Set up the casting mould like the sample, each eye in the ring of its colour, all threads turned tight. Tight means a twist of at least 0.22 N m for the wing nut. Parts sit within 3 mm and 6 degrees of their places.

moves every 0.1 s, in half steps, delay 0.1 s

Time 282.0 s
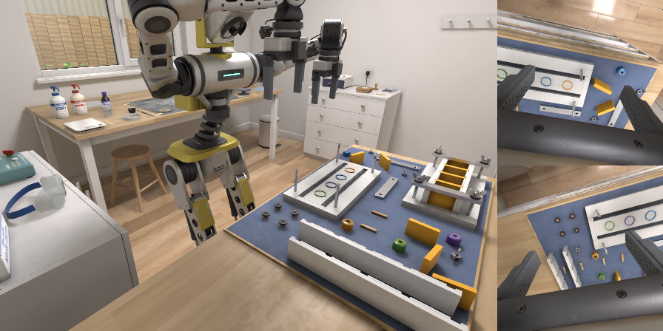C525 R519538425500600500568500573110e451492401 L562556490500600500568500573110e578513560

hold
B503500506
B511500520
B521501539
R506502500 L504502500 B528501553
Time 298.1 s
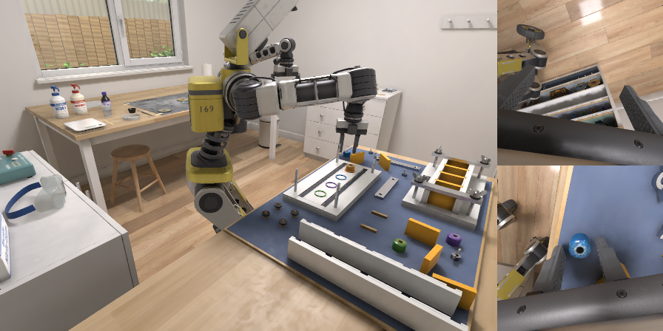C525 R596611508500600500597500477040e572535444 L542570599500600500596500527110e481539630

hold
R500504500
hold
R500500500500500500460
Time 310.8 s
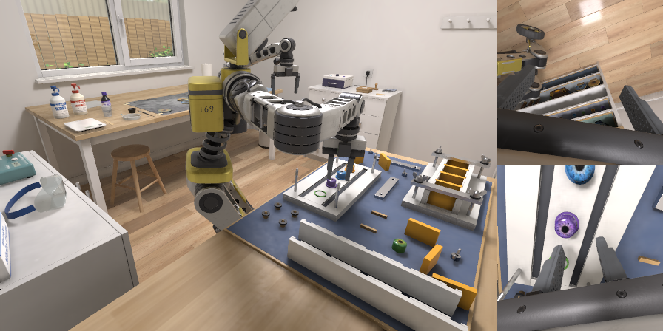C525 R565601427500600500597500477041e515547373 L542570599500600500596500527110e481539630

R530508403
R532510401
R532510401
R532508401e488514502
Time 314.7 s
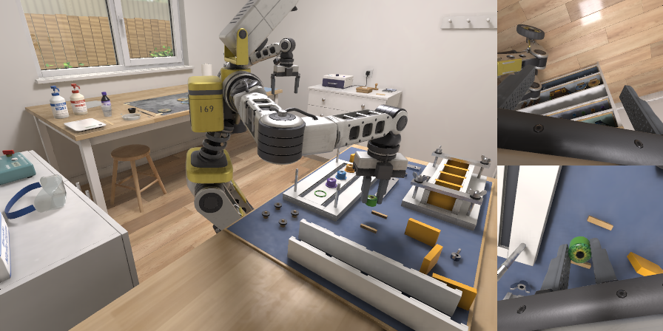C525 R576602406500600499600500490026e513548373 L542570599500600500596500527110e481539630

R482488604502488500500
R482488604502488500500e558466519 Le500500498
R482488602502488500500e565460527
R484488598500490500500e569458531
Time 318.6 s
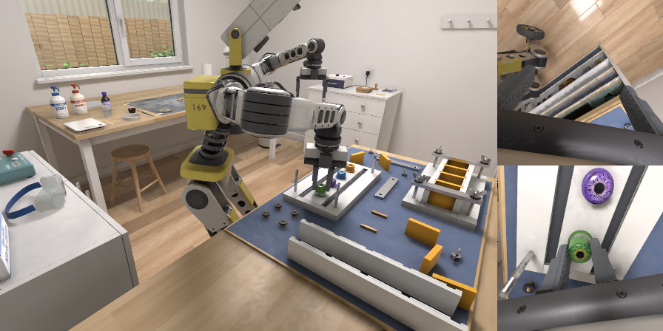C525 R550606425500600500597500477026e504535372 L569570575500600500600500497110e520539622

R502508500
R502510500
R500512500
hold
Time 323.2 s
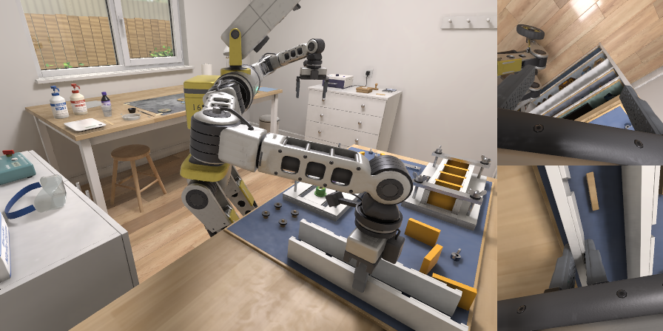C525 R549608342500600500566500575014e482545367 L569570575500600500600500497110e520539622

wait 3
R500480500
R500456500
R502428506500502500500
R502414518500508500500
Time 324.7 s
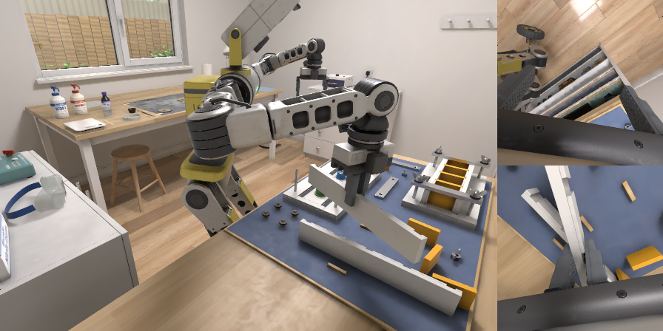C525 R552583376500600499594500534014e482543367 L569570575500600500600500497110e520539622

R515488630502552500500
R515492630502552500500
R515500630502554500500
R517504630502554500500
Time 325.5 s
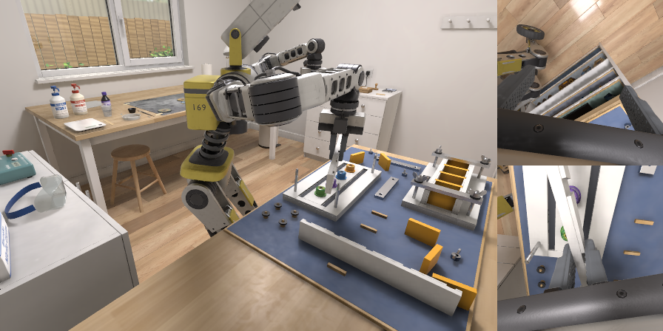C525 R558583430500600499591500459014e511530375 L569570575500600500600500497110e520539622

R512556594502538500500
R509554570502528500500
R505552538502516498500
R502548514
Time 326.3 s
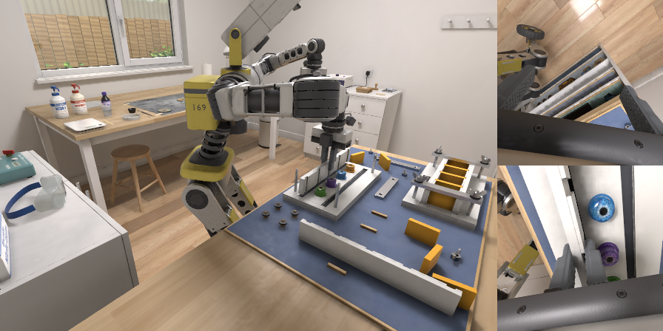C525 R560601451501600500575500434014e530533387 L569570575500600500600500497110e520539622

R500500498498500502500e504492506
R500504498496500504500
R500508500
R500510500
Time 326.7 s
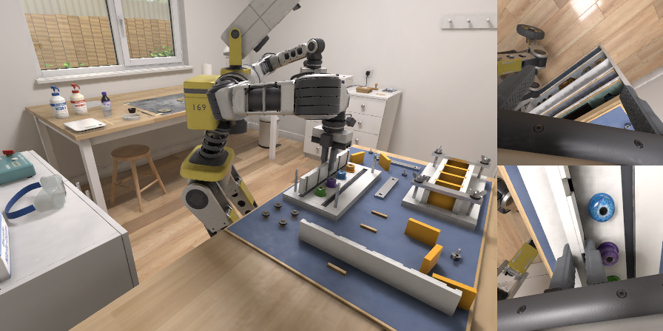C525 R560602451499600499575500434014e531532388 L569570575500600500600500497110e520539622

R500508500
R500506500
R502504502
R504502504
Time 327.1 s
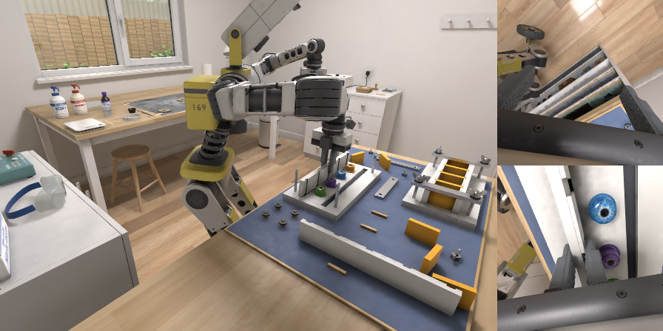C525 R560604451499600498575500434014e531533388 L569570575500600500600500497110e520539622

R502504502502500498500
R500506500504500496500
hold
R500500500
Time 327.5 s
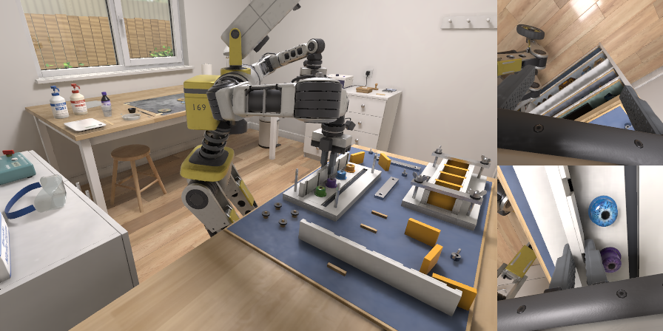C525 R561605451500600500575500434014e531534387 L569570575500600500600500497110e520539622

hold
hold
R500502500500500500512
hold
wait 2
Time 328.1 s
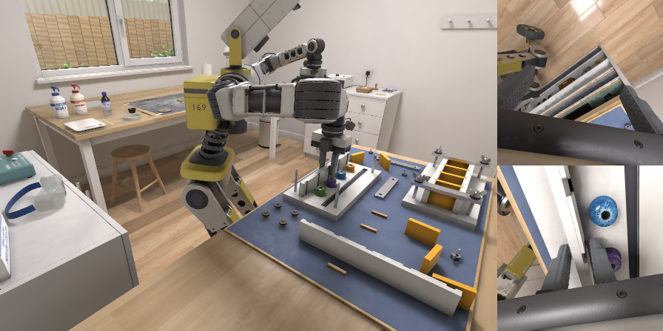C525 R561605451500600500575500434026e531534387 L569570575500600500600500497110e520539622

hold
hold
R500478500
R500456498
R498438486500508500500
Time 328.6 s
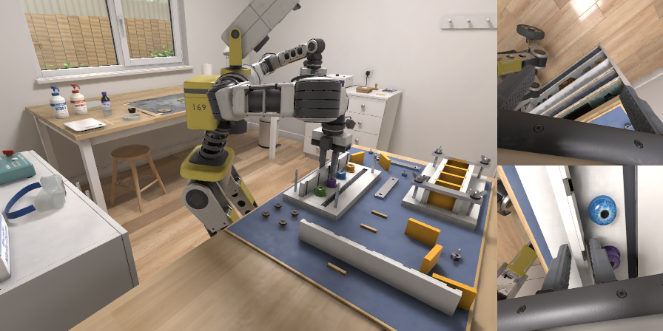C525 R561601451500600500575500434026e530532387 L569570575500600500600500497110e520539622

R497434466500516500500
R497448432500532500500
R496470402500546500503e421500450
R494482382500558502500e409508448
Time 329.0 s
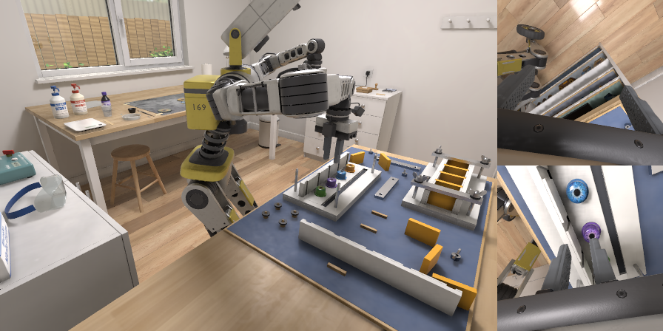C525 R560590441501600500563500422026e523529382 L569570575500600500600500497110e520539622

R494482374500562502500
R495486370500562500500
R495494370498562500500
R495502370498564500500
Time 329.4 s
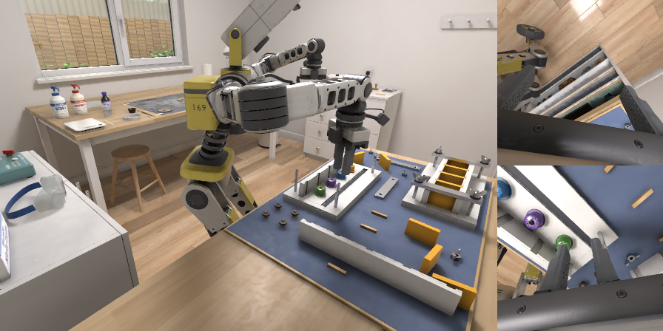C525 R559587414500600501523501403029e503533372 L569570575500600500600500497110e520539622

R495510370498564500500
R495520370498562500500
R497528370498560502500
R497532372498560502500
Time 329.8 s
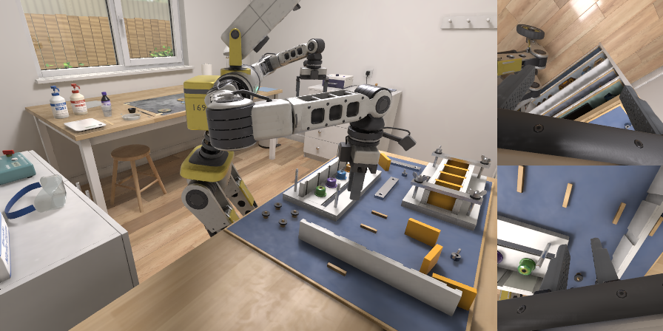C525 R558590387500600501477501403029e490540368 L569570575500600500600500497110e520539622

R494534378498560500500
R496530394498552498500
R498526416498540500500
R501526448498524500500
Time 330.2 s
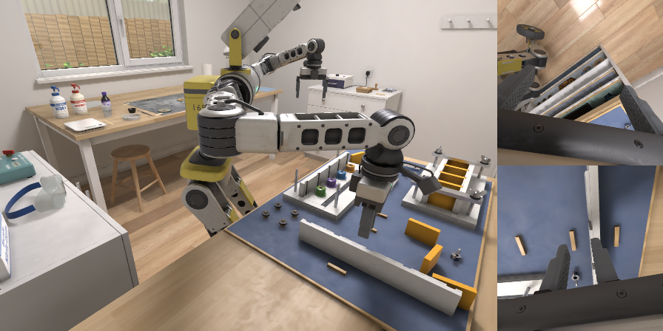C525 R558596363500600501440501420029e485543367 L569570575500600500600500497110e520539622

R500528476498512500500
R500518492
hold
R502500500
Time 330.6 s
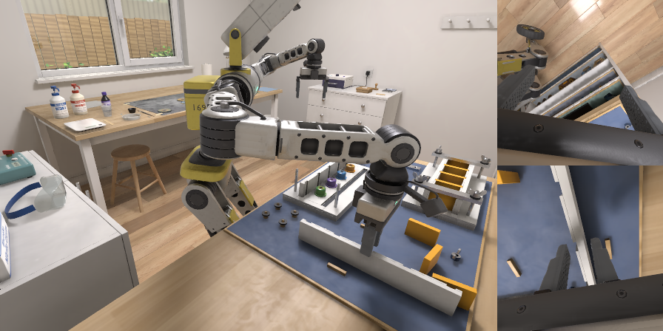C525 R558601357500600500434500425029e486544367 L569570575500600500600500497110e520539622

hold
R500502500
R500514502
R500528502e500498502
R500536502e504496502
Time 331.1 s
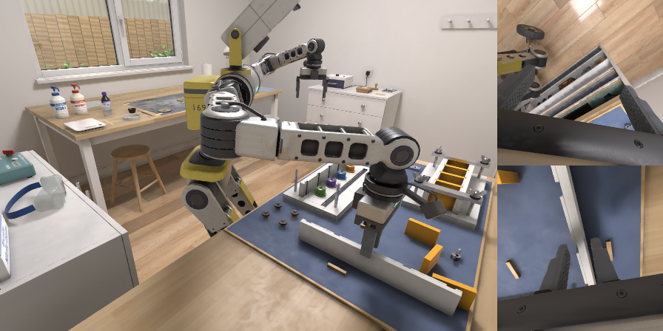C525 R558603358500600500434500425029e486544367 L569570575500600500600500497110e520539622

R500534500
R500520500
hold
R500500500
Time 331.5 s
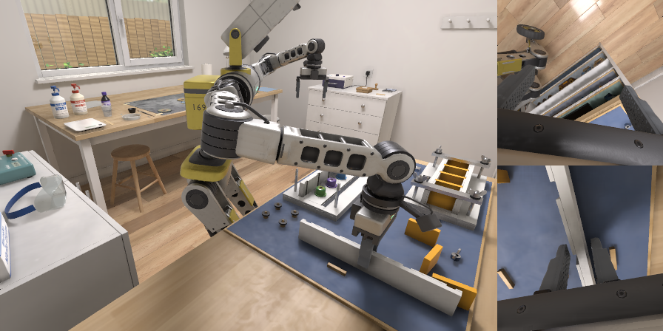C525 R558608358500600500434500425029e487543367 L569570575500600500600500497110e520539622

R500500500500500500472
hold
hold
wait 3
R500480500
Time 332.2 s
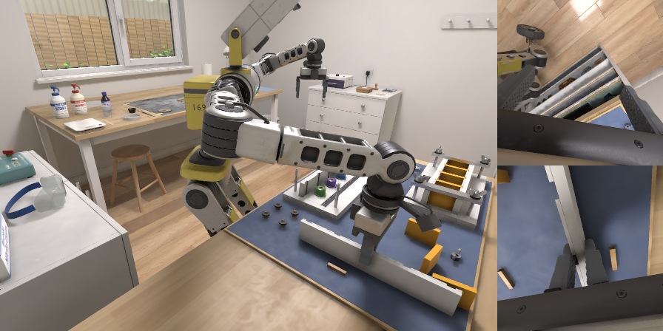C525 R558608358500600500434500425014e487543367 L569570575500600500600500497110e520539622

R500458500
R500430504500498498500
R502414510500494500500
R507422532500482500500
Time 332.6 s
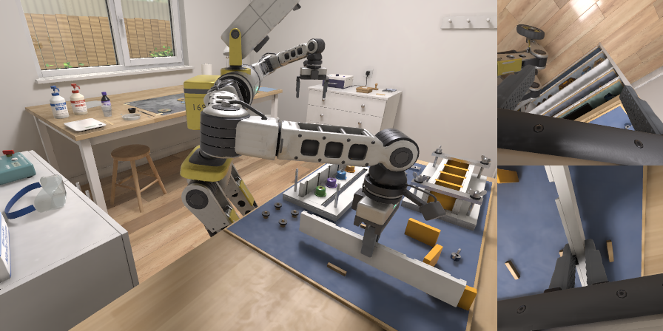C525 R558598358501600500435500424014e486542367 L569570575500600500600500497110e520539622

R515444558500468500500
R520462586500452500500
R524472608500440500500
R526476619500436502500e538474507
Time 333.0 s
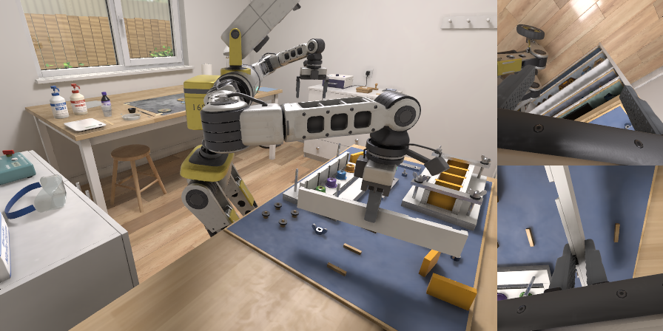C525 R560588369501600500453500412014e488540368 L569570575500600500600500497110e520539622

R526476621502434500500e550470511
R526476621502434500500e552470513
R526480621500432500500e562468519
R528482623500432500500
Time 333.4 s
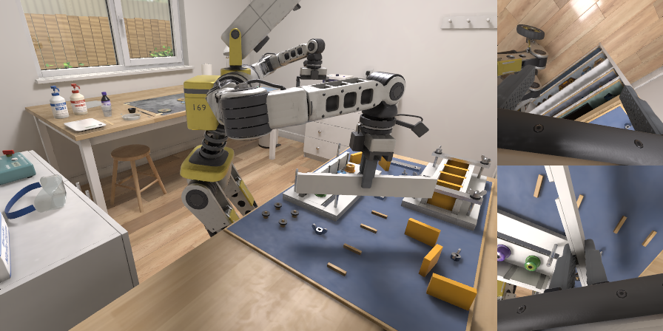C525 R566582398500600500506500400014e501533371 L569570575500600500600500497110e520539622

R528486623502434500500
R526492621502434500500
R526496617500436500500
R522502602500444500500e569480545
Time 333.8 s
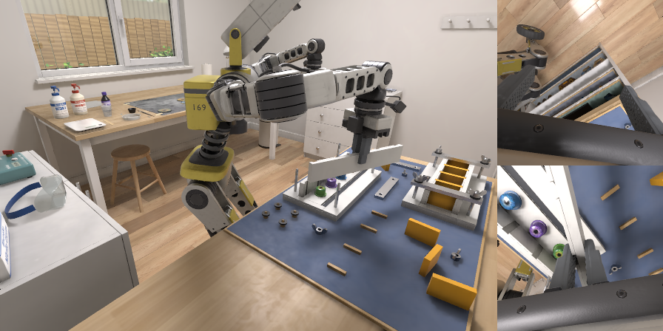C525 R570580421500600500548500412014e513529377 L569570575500600500600500497110e520539622

R516514580502456500500e553486539
R511536548502474500500e534506521
R506558522502488500500e522524508
R502568506500496500500e510524500
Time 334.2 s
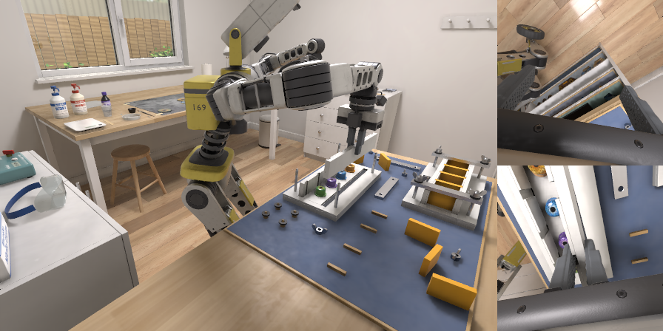C525 R574585439500600500574500433014e526528385 L569570575500600500600500497110e520539622

R500568502
R500558500500500498500
R500548498
R500526498
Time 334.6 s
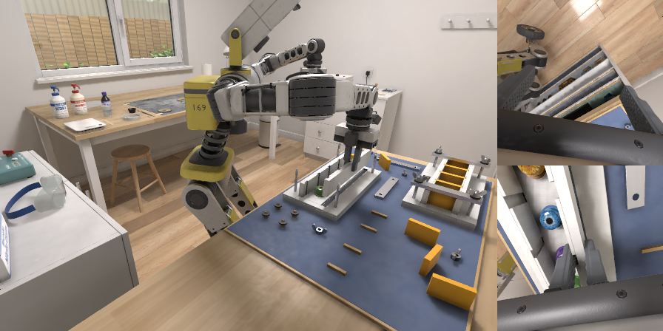C525 R574598439500600500575500434014e528532385 L569570575500600500600500497110e520539622

hold
hold
R498500500498500502500
R498504498498500504500
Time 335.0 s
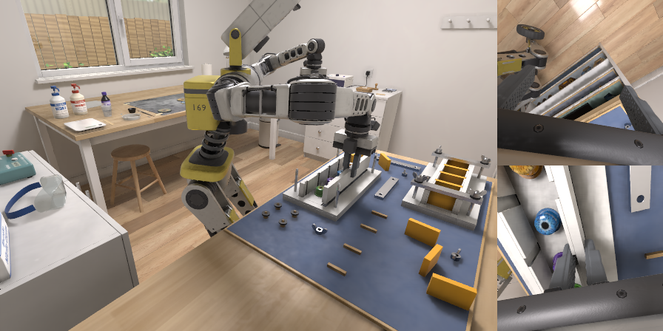C525 R574601439500600500575500434014e528534385 L569570575500600500600500497110e520539622

R500508500
R500510500
R500510500
R500508500
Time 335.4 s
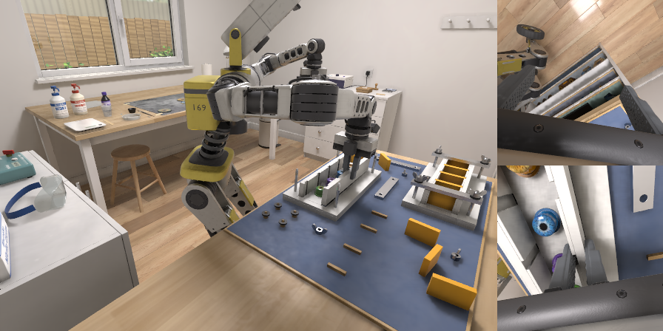C525 R574603439499600499575501434014e529534385 L569570575500600500600500497110e520539622

R502502502
R504500504
R502502502500500498500
R500506500502500496500
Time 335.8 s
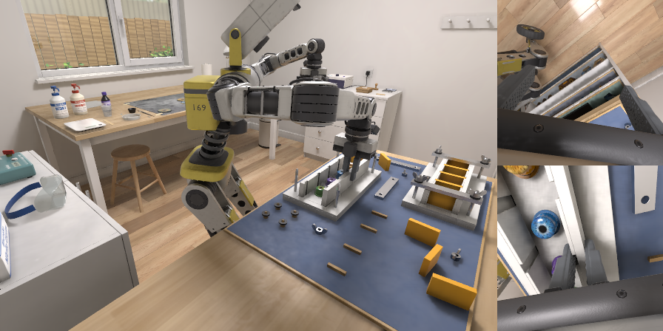C525 R574604439499600499575500434014e529535386 L569570575500600500600500497110e520539622

R500506500
R500502502502500500500
hold
hold
R500502502500500500512
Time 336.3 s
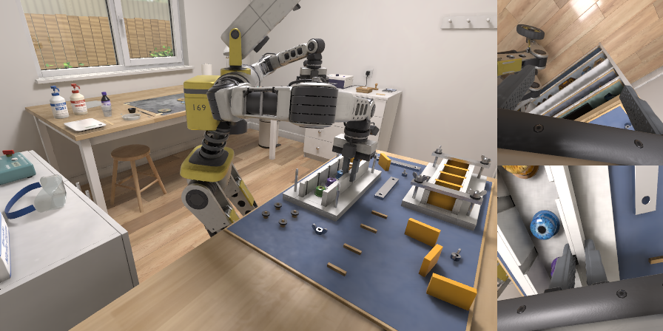C525 R574605439500600500575500434014e529535385 L569570575500600500600500497110e520539622

hold
hold
hold
hold
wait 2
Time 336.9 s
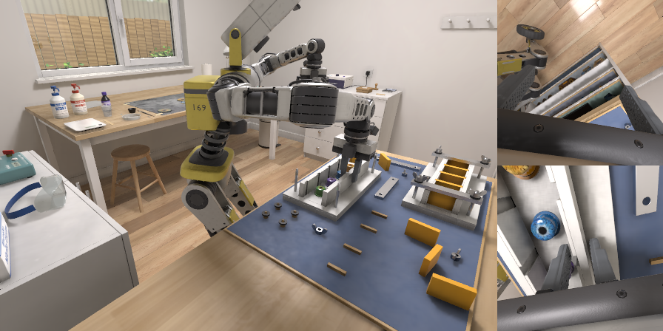C525 R574605439500600500575500434026e529535385 L569570575500600500600500497110e520539622

hold
R500482500
R502460498
R504442490500506500500
R508442478500516500500
